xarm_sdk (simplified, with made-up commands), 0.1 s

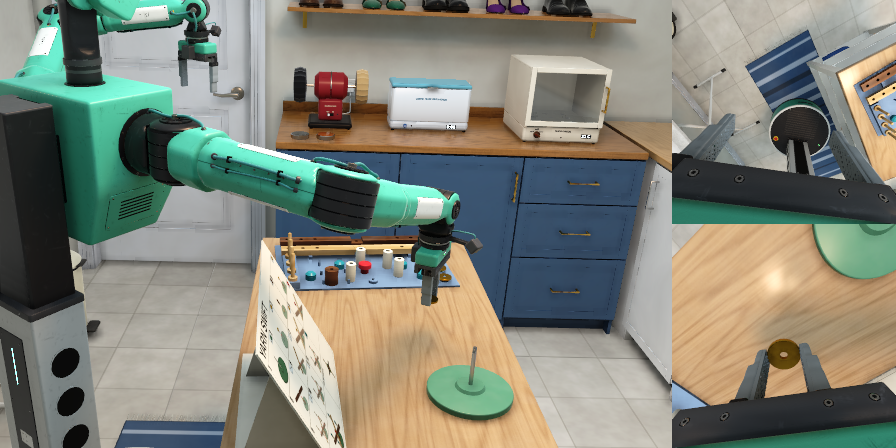R 416 -625 116, 0 0 -100, -98 -22 0, 36. L 568 251 431, 0 0 -100, 0 -100 0, 110. Base. Camera -814 -1265 818, 75 55 -37, 60 -80 4
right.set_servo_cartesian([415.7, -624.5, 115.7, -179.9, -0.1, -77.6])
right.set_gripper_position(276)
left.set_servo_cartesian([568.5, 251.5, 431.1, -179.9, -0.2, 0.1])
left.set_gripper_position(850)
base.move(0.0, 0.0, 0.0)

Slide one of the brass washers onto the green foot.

right.set_servo_cartesian([387.2, -670.6, 124.2, -180.1, -0.1, -77.6])
right.set_gripper_position(200)
